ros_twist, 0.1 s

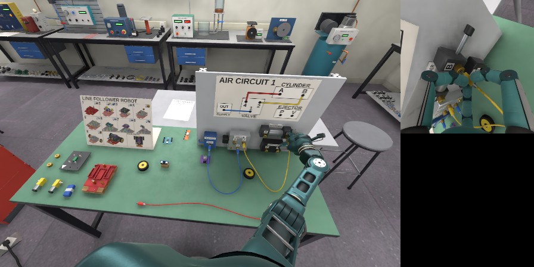R 781 66 166, 61 43 -67, -55 -38 -74, 8, tips 0 -7 131, 13 8 137, -13 8 137. Base. Head 41 46. Camera 91 52 772, 53 45 -72, 65 -76 0

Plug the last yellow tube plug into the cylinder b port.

twist: {linear: {x: 0.011, y: 0.015, z: 0.021}, angular: {x: 0.00, y: 0.00, z: 0.00}}
gripper: {position: 0.000}
thumb: {thumb_x: 0.000, thumb_y: 0.000, thumb_z: 0.000}
index: {index_x: 0.000, index_y: 0.000, index_z: 0.000}
middle: {middle_x: 0.000, middle_y: 0.000, middle_z: 0.000}
cmd_vel: {linear: {x: 0.000, y: 0.000}, angular: {z: 0.00}}
head: {pan: 0.00, tilt: 0.00}
